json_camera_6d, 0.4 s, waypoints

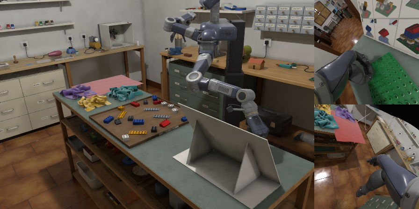R 188 -566 2312, 5 92 39, -99 -1 14, 96, tips 15 -12 123, 21 106 124, 4 106 125, -13 107 122, -28 104 102. L 450 192 1209, 5 92 40, -31 -36 88, 26, tips 16 -25 124, 24 -66 125, 7 -66 125, -10 -43 56, -22 -41 51. Base. Camera 707, -5 -92 -39
{"right": {"position": [0.188, -0.566, 2.312], "rotation": [-0.128, 0.394, -0.910, -0.991, -0.008, 0.136], "gripper": 0.096, "thumb": [0.015, -0.012, 0.123], "index": [0.021, 0.106, 0.124], "middle": [0.004, 0.106, 0.125], "ring": [-0.013, 0.107, 0.122], "little": [-0.028, 0.104, 0.102]}, "left": {"position": [0.450, 0.192, 1.209], "rotation": [-0.951, 0.168, -0.260, -0.305, -0.364, 0.880], "gripper": 0.026, "thumb": [0.016, -0.025, 0.124], "index": [0.024, -0.066, 0.125], "middle": [0.007, -0.066, 0.125], "ring": [-0.010, -0.043, 0.056], "little": [-0.022, -0.041, 0.051]}, "base": [0.000, 0.000, 0.000]}

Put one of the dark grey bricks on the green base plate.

{"right": {"position": [0.188, -0.566, 2.313], "rotation": [-0.129, 0.392, -0.911, -0.991, -0.008, 0.136], "gripper": 0.096, "thumb": [0.015, -0.012, 0.123], "index": [0.021, 0.106, 0.124], "middle": [0.004, 0.106, 0.125], "ring": [-0.013, 0.107, 0.122], "little": [-0.028, 0.104, 0.102]}, "left": {"position": [0.450, 0.204, 1.214], "rotation": [-0.949, 0.170, -0.264, -0.310, -0.364, 0.878], "gripper": 0.011, "thumb": [0.019, -0.053, 0.114], "index": [0.022, -0.050, 0.120], "middle": [0.006, -0.054, 0.120], "ring": [-0.010, -0.043, 0.056], "little": [-0.021, -0.041, 0.051]}, "base": [0.000, 0.000, 0.000]}
